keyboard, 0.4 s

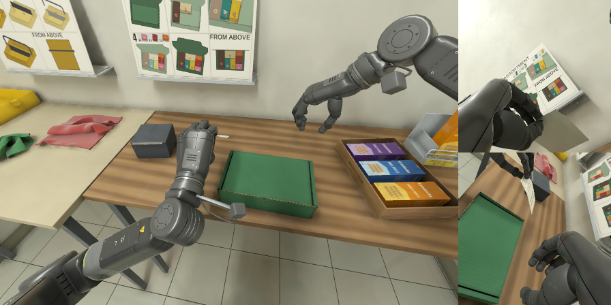R 202 290 406, 3 100 6, -92 0 39, 32, tips 15 24 124, 21 70 125, 4 70 125, -12 70 121, -28 73 109. L -51 299 384, 13 39 91, -6 92 -39, 0, tips 15 -44 122, 21 -55 125, 4 -56 124, -13 -54 121, -28 -55 109. Base. Head 11 34. Camera 475, -2 68 74, 100 3 0

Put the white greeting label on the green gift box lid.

R> x1 L> d96 f7 s46 i3 e3 l1
